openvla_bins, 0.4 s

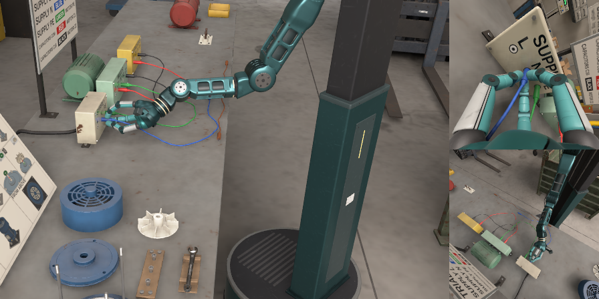R -365 -94 1685, -98 15 13, -6 -85 52, 6, tips 0 -11 152, 12 7 150, -9 5 152. Base. Camera 815, 5 -87 -49

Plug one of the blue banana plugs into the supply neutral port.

139 129 128 128 128 128 32 128 128 128 128 128 128 128 128 128 128 128 128
